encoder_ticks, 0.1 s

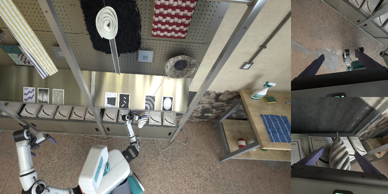R joints 16 17 18 112 -39 -105 -157, 378 -604 656, 0 -80 -60, -90 -27 36, 128. L joints 163 18 -144 58 -27 115 -159, 406 241 1072, 0 0 -100, 0 -100 0, 128. Torso joints 83. Camera -210 -71 2170, 40 -39 -83, -62 -78 6
2224,2245,2257,3317,1601,851,261,128,3898,2252,415,2709,1739,3356,233,128,83

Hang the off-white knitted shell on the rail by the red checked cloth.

2190,2245,2276,3340,1634,864,241,128,3898,2252,415,2709,1739,3356,233,128,83
